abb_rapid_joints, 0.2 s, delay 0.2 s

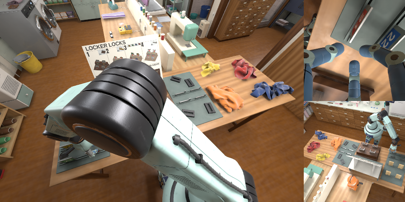R joints -64 37 97 -10 44 60, 216 470 105, 0 -2 -100, 98 19 -1, 25, tips 0 -27 147, 15 9 147, -15 9 147. Torso joints 280. Base. Camera 43 201 715, 55 -8 -83, -14 -99 0
MoveAbsJ [-63.8,36.7,97.2,-10.4,44.3,60.3], vmax, fine, tool0;
g_MoveTo 25.2;
Set_thumb [0.0,-26.5,146.5];
Set_index [15.3,8.7,146.8];
Set_middle [-15.3,8.9,146.6];
Set_torso [280.0];
Set_base [0.0,0.0,0.0];

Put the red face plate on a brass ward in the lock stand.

MoveAbsJ [-65.4,40.6,91.0,-9.4,46.2,61.3], vmax, fine, tool0;
g_MoveTo 24.9;
Set_thumb [0.0,-26.6,146.5];
Set_index [15.1,8.5,146.6];
Set_middle [-14.9,8.8,146.5];
